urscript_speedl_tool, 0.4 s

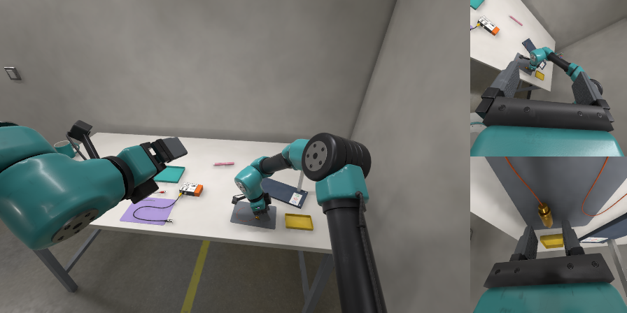R 124 682 613, 41 91 -4, 8 1 100, 45. L -148 235 346, 32 31 90, 76 -64 -5, 94. Camera 1522, 0 54 84, 100 0 0

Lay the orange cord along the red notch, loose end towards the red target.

speedl(in_tool([0.003, 0.001, 0.045, 0.00, 0.00, 0.00]), a=5) # right
rq_move(134) # right
speedl(in_tool([0.000, 0.000, 0.000, 0.00, 0.00, 0.00]), a=5) # left
rq_move(0) # left
